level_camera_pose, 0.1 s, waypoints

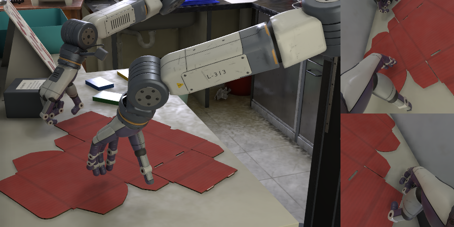R -271 510 1155, 9 99 11, -67 14 -73, 30, tips 16 16 107, 16 79 107, 6 44 74, -10 40 66, -22 39 60. L -87 486 845, 10 99 -9, 76 -14 -64, 96, tips 15 12 123, 21 -106 124, 4 -107 126, -13 -107 122, -28 -104 102. Base. Camera 1311, 0 39 92, 100 0 0
R432628539509599511433514427030t500500500i500500500m500500500r500500500l500500500 L478621461510599491576486436096t500500500i500500500m500500500r500500500l500500500 B500500500

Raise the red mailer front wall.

R432628539509599510433514427029t501500500m500500499l501500500 L478621461510599491575486436096 B500499500
